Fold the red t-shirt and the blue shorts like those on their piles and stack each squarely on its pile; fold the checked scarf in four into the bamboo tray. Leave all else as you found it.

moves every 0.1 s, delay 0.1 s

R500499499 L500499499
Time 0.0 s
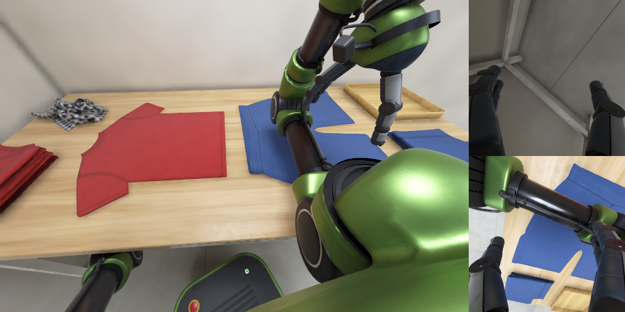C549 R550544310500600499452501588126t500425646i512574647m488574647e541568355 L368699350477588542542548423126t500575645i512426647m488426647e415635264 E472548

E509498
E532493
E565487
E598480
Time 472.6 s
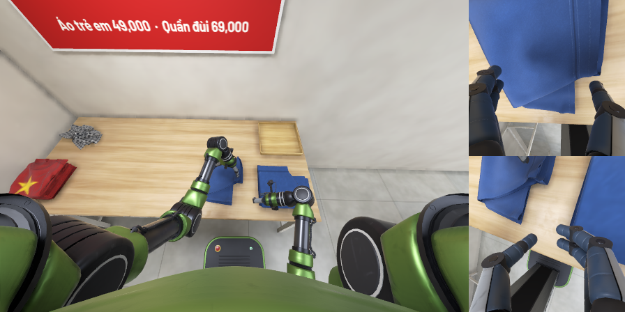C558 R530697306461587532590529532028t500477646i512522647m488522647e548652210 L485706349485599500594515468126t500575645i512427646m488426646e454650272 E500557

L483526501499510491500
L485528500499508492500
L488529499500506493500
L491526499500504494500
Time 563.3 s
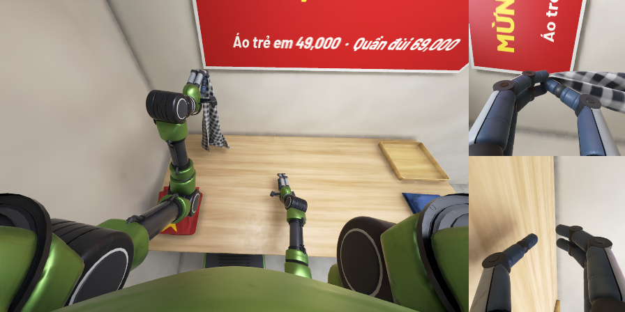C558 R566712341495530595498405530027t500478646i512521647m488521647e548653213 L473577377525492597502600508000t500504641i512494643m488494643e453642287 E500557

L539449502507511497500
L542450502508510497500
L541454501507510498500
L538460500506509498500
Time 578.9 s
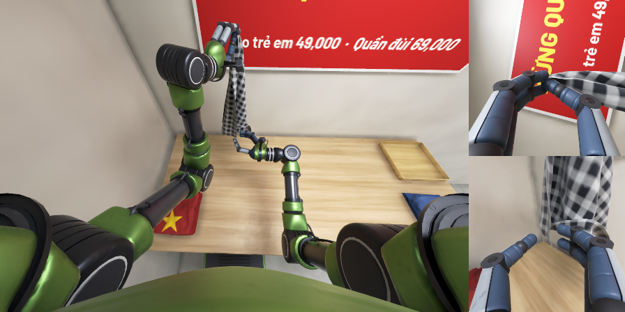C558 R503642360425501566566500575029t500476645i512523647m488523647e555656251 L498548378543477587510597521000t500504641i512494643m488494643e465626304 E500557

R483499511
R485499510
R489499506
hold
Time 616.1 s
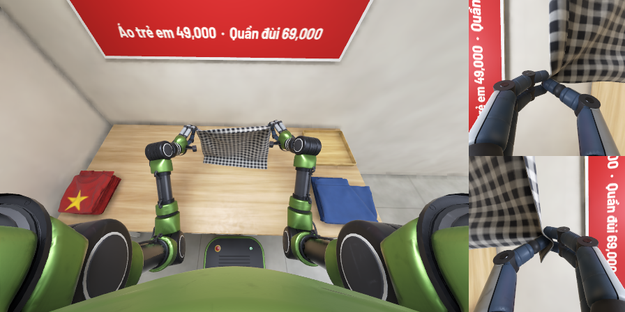C558 R544642378461513591496401512000t500497641i512504644m488504643e556656253 L448646375536512593496599488000t500503641i512494644m488495644e443656247 E500557

R500499487 L500500487 B508500500
R500499489 L500499489 B506500500
R500499491 L500499491 B504500500
R500499493 L500499493 B503500500
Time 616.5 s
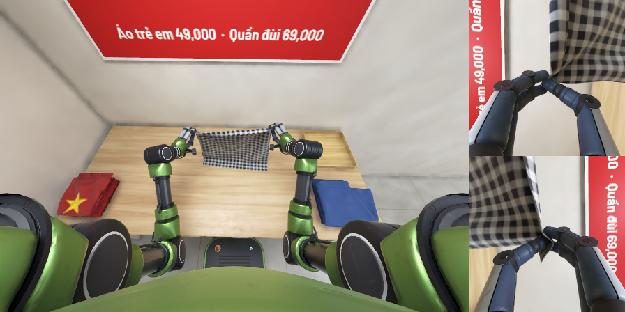C558 R544642374461512591496401512000t500497641i512504644m488504643e556656249 L448646371536512593496599488000t500503641i512494644m488495644e443656244 E500557

hold
hold
hold
hold
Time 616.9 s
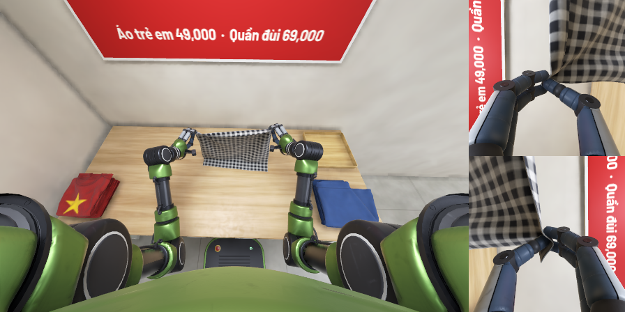C558 R544642374461512591496401512000t500497641i512504644m488504643e556656248 L448646370536512593496599488000t500503641i512494644m488495644e443656243 E500557

R501501501500501500500 L501501505500501500500
R502504504499501500500 L502503512499501501500
R503508509498503499500 L504506522498502501500
R504512514497504499500 L505509531497503501500
R505516519497505498500 L507513539497504502500
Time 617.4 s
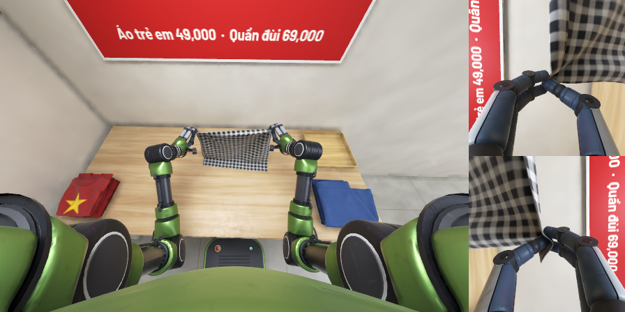C558 R544643375462513591496401513000t500497641i512504644m488504643e556656250 L448647374537513592495599488000t500503641i512494644m488495644e443656247 E500557

R507520523496505498500 L507516544496505502500
R507523526496506498500 L507519547496506502500
R507525529496506498500 L507521547496505502500
R505527532495505498500 L506524545495504502500
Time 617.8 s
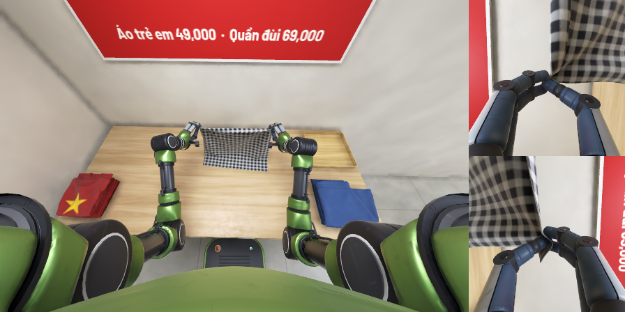C558 R546649382467518593494402517000t500497641i512504644m488504643e556655254 L451652387541517589493598484000t500503641i512494644m488495644e441654260 E500557

R505529534495504498500 L506526543495502503500
R504531537495503498500 L505529541495500503500
R504533539495502498500 L504531540495499503500
R504534541494501498500 L504533540495499503500
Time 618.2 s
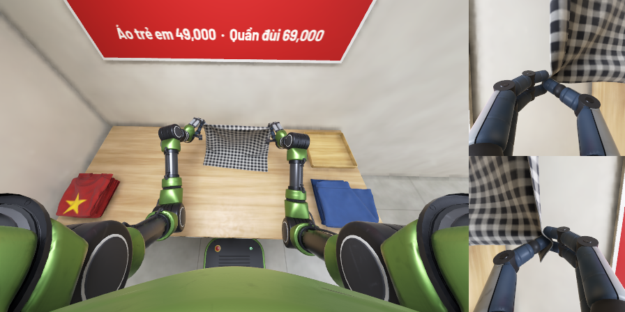C558 R548659393472523593493403522000t500497641i512504644m488504643e557654262 L452661402544523587490597479000t500503641i512494644m488495644e440650273 E500557

R504535541494501498500 L504534539494499503500
R504535540493501498500 L504534539494499503500
R504535539493502498500 L504534538494498503500
R504532536494502499500 L504531535494498503500
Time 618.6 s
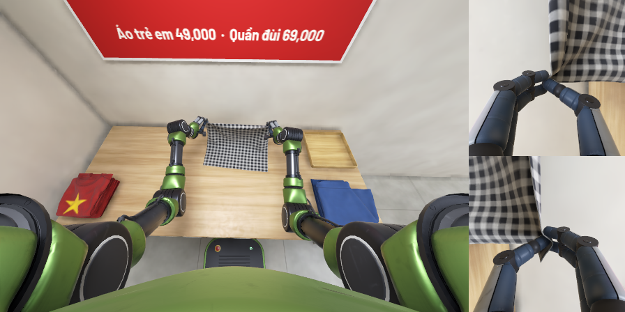C558 R549671406473530592491404528000t500497641i512504644m488504643e557650275 L454672415542529586487596474000t500503641i512494644m488495644e440644285 E500557

R503529532495502499500 L504528531495498503500
R503523525496501499500 L503522525496499503500
R502516518496501499500 L502516518497499502500
R501509510 L501509510
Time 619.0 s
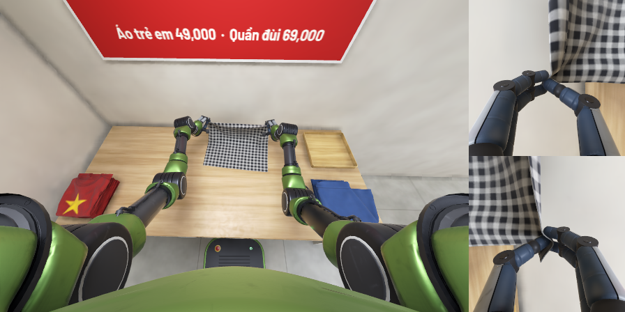C558 R550681417475535590491406534000t500497641i512504644m488504643e557644286 L455682425540535585485594468000t500503641i512494644m488495644e440635298 E500557

hold
L500500500
hold
hold
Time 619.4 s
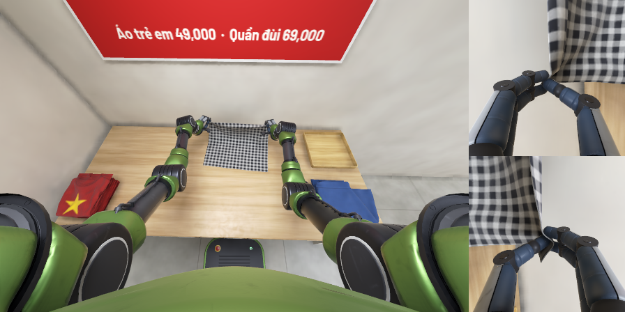C558 R550683420476538590491407536000t500497641i512504644m488504643e557641290 L455684428539537584485593467000t500503641i512494644m488495644e441631302 E500557

hold
hold
hold
hold
R500499493 L500499493499500501500
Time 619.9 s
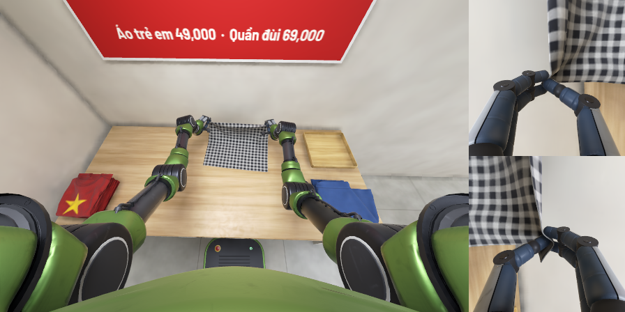C558 R550683420476538589491407537000t500497641i512504644m488504643e557641290 L455684429539537584485593466000t500503641i512494644m488495644e441631302 E500557

R500500488499500499500 L500499488498500501500
R501503479497500499500 L500500480497500502500
R500505472496499499500 L500501474496500502500
R500507466495499499500 L500505467495500502500
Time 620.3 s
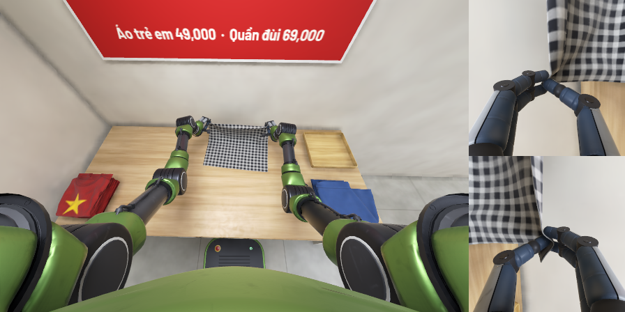C558 R550684416476539589490408538000t500497641i512504644m488504643e557643287 L455685425538540583483592464000t500503641i512494644m488495644e441633299 E500557

R500511462495499498500 L500507463494501503500
R499515460494500498500 L499512461494501503500
R498519460493500498500t500520488 L498517461493500503500
R496522462492500498500 L496522462493500503500
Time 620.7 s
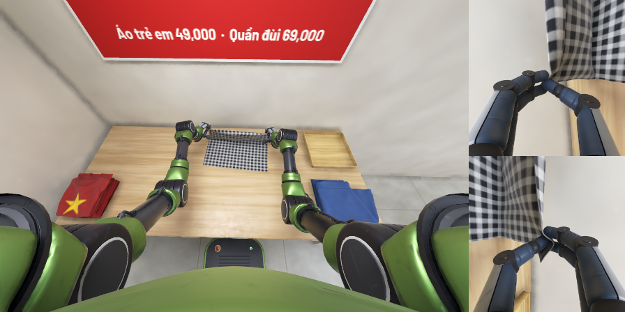C558 R550688405477545586488411543000t500497640i512504644m488504643e557648279 L455688414538546580480589458000t500503641i512494644m488495644e442640291 E500557

R495525463492500498500 L496525463493500504500
R495527464492500498500 L495528464493500504500
R496529465492500498500 L496529465493500503500
R496530467492500498500 L497530466493500503500
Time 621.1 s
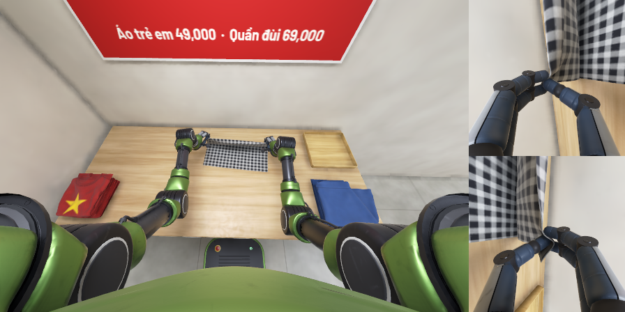C558 R549696393478553582486415551000t500497641i512504644m488504643e556651271 L454696402535554576477584451000t500503641i512494644m488494644e442645282 E500557

R496530468493500498500 L497530468493500503500
R496531468492500498500 L497531468493500504500
R497531468492500498500 L497531468492500504500
R497529470492500498500 L497528470492500504500
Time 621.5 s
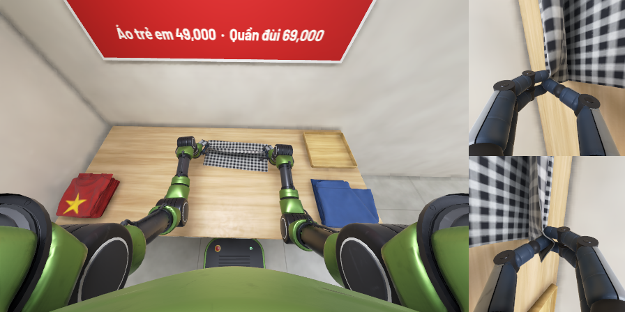C558 R548706383479560577484420558000t500497641i512504644m488504643e555653265 L453706392533561572474579445000t500503641i512494644m488494644e442648276 E500557

R497526473492500498500 L497525473493500503500
R497520479494500498500 L497520479494500503500
R498515484495500498500 L498515483495500502500
R499509490497500499500 L499509490
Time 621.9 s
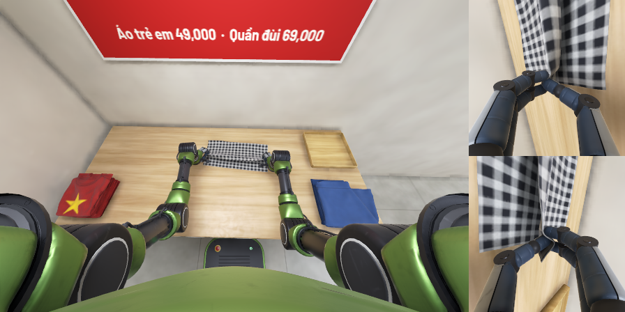C558 R547715375480567572482425564000t500497640i512504644m488504643e555654261 L452715384531567567472574439000t500503641i512494644m488494644e443650272 E500557

hold
R500501497i500482490
hold
hold
Rm500483491
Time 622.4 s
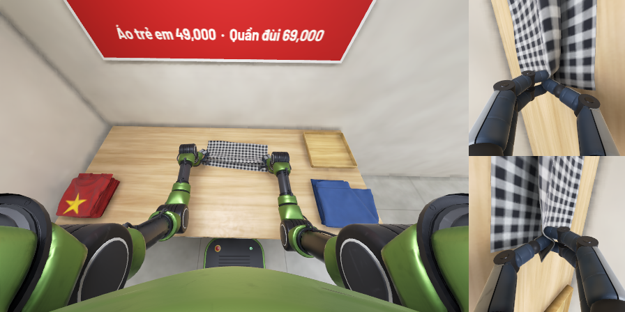C558 R547716373481568571482427566000t500497641i512504644m488504643e555654260 L452716382531569566471573438000t500503641i512494644m488494644e443650271 E500557

hold
R500499497 L500498497
R500498495 L500498495
R499497492 L499497491
R498496489 L499497489501500500500
R498496486 L498497486
